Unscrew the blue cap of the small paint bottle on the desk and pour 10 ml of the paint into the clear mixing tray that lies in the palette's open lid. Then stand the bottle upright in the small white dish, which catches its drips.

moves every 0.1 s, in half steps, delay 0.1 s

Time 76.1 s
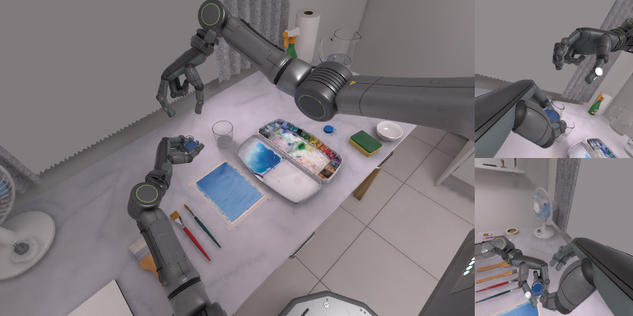C552 R456615384502588453400500495057t518518648i528593649m507592649r488548578l474546571e545592365 L459645377570540560557520420001t529460645i520438645m507445572r488449566l474450560e479640251

hold
hold
L504496497
hold
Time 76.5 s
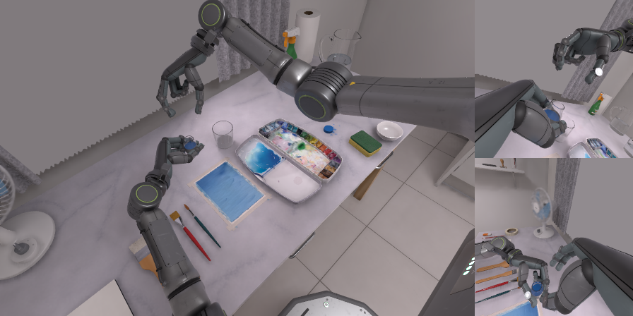C552 R456615384502588453400500495057t518518648i528593649m507592649r488548578l474546571e545592365 L459645377570540560557520420001t529460645i520438645m507445572r488449566l474450560e479640251

hold
hold
hold
Rt499497501i499504501m500495498
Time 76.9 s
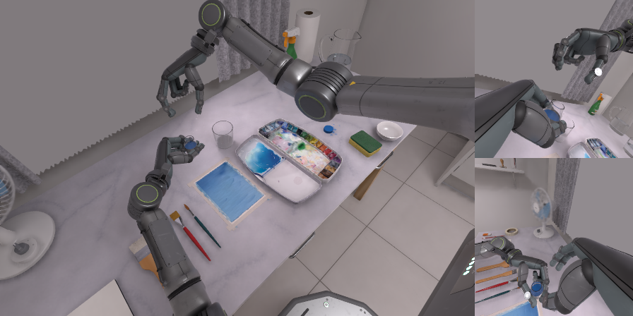C552 R456615384502588453400500495057t518518648i528593649m507592649r488548578l474546571e545592365 L459645377570540560557520420001t529460645i520438645m507445572r488449566l474450560e480640251

Rt499488502i496515502m499476485
Rt500477501i494523501m499462462
Rt500474498i493523498m500468451
Rt500481497i493516496m501483461
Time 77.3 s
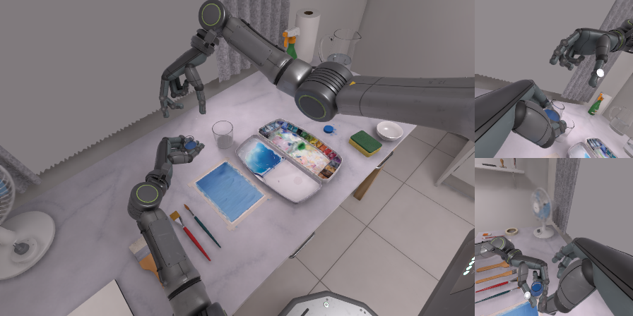C552 R456615384502588453400500495071t518497649i522616650m506555612r488548578l474546571e545592365 L460645377570540560557520420001t529460645i520438645m507445572r488449566l474450560e480640251

Rt500490498m501498480
Ri498504499m500499490
Rm500500494
hold
